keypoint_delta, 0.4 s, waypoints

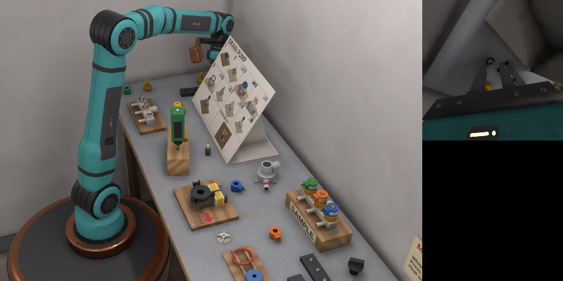R 43 1063 1832, -5 98 -21, -24 -21 -95, 28. Camera 1112, 1 60 80, 100 -2 0

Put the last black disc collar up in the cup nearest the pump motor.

R499527501
